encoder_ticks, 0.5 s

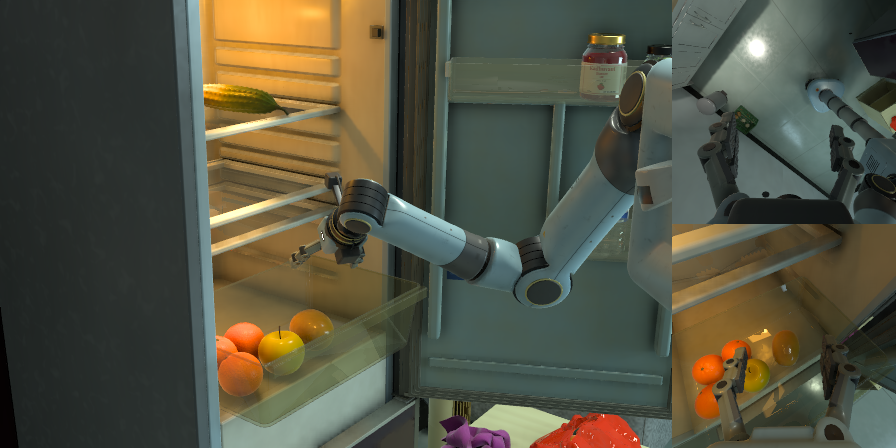R joints 16 24 104 -25 -101 -118, 473 -529 195, 21 -74 -63, -96 -27 0, 88. L joints -4 137 66 135 -103 -17, 354 586 619, 0 0 -100, 0 -100 0, 104. Torso joints 706. Camera 595 880 700, -10 -95 -30, -99 10 0
2226,2316,3233,1763,896,709,88,1998,3603,2795,3587,873,1856,104,706

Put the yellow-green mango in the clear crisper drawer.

2237,2307,3247,1750,874,693,88,1998,3602,2795,3588,873,1856,104,706
